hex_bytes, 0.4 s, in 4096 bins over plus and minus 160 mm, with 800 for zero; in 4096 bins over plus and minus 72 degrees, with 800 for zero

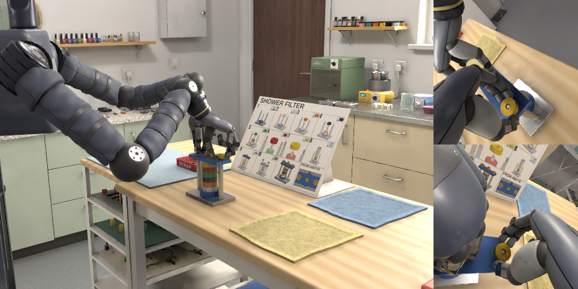R 5 366 1431, 0 100 0, 97 0 23, 27, tips 14 25 124, 24 67 125, 6 68 124, -9 40 61, -21 40 55. L -63 367 1519, 0 100 0, -31 0 95, 26, tips 16 -26 124, 24 -67 125, 6 -68 125, -9 -40 60, -21 -40 55. Base. Camera 1370, 0 23 97, 100 2 0

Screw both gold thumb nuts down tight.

8048018018018006C7B828008008008008008008008008008008008008008008008008008047FF8016D5BE7800800800800800800800800800800800800800800800800800800
